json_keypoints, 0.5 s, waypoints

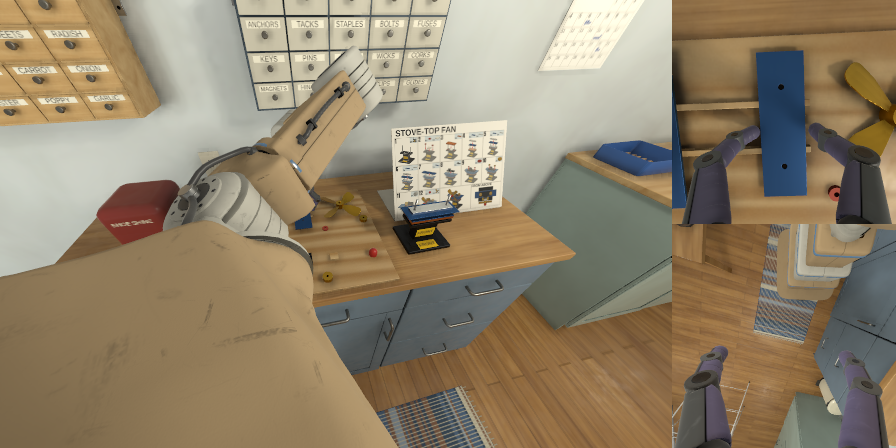R 295 -181 255, 0 0 -100, 0 100 0, 126, tips 0 -74 146, 0 74 147. L 205 687 32, 6 25 -97, 97 -24 0, 57, tips 0 37 146, 0 -36 146. Base. Head 65 42. Camera 54 78 520, 31 67 -67, 91 -42 0
{"right": {"points": [295.6, -181.1, 374.8, 295.3, -254.2, 254.8, 295.5, -108.1, 254.8], "thumb": [0.0, -74.4, 146.1], "index": [0.0, 73.7, 146.7]}, "left": {"points": [197.8, 657.8, 148.1, 242.6, 678.0, 32.0, 168.0, 696.6, 32.0], "thumb": [0.0, 37.2, 146.3], "index": [0.0, -36.4, 146.4]}, "base": [0.0, 0.0, 0.000], "head": [1.134, 0.735]}

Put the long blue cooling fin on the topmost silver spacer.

{"right": {"points": [295.6, -181.1, 374.8, 295.2, -254.2, 254.8, 295.4, -108.1, 254.8]}, "left": {"points": [197.1, 657.6, 147.2, 237.4, 679.2, 31.3, 172.2, 695.5, 31.2], "thumb": [0.0, 32.2, 146.3], "index": [0.0, -31.4, 146.4]}}
